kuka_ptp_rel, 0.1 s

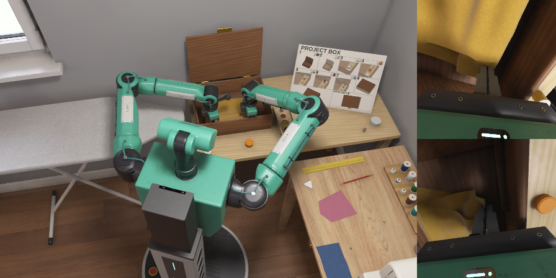R joints 112 24 -126 94 -70 64 -56, 614 -122 849, 0 -1 -100, -91 -42 0, 3. L joints 96 25 -101 105 -87 80 -158, 537 49 852, 1 0 -100, -83 -55 0, 2. Torso joints 527. Base. Camera -626 -315 2430, 55 18 -82, 28 -96 -3

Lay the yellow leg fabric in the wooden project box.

R: PTP_REL {A1 -0.01, A2 0.08, A3 0.01, A4 0.08, A5 0.02, A6 -0.01, A7 -0.05}
R: GRIP(28.0)
L: PTP_REL {A1 -0.01, A2 0.05, A3 0.01, A4 -0.03, A5 0.04, A6 0.01, A7 -0.03}
L: GRIP(27.6)
